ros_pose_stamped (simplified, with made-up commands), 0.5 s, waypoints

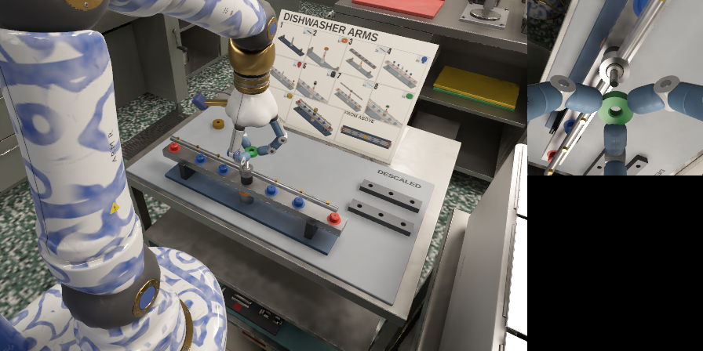R 406 16 151, 0 0 -100, 100 0 0, 21, tips 0 -19 131, 16 9 131, -16 9 131. Base. Camera -49 -270 598, 64 36 -68, 51 -86 3
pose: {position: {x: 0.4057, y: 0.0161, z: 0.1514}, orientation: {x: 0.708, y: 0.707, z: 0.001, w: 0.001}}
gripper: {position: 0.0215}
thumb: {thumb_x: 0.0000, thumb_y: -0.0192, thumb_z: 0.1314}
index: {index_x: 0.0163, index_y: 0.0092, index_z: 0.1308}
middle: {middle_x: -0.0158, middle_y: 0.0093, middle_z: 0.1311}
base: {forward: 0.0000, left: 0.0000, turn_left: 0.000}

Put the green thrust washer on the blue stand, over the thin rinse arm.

pose: {position: {x: 0.4007, y: 0.0237, z: 0.1367}, orientation: {x: 0.707, y: 0.707, z: 0.001, w: 0.001}}
gripper: {position: 0.0065}
thumb: {thumb_x: 0.0000, thumb_y: -0.0178, thumb_z: 0.1300}
index: {index_x: 0.0137, index_y: 0.0073, index_z: 0.1290}
middle: {middle_x: -0.0128, middle_y: 0.0077, middle_z: 0.1293}
base: {forward: 0.0000, left: -0.0001, turn_left: 0.000}
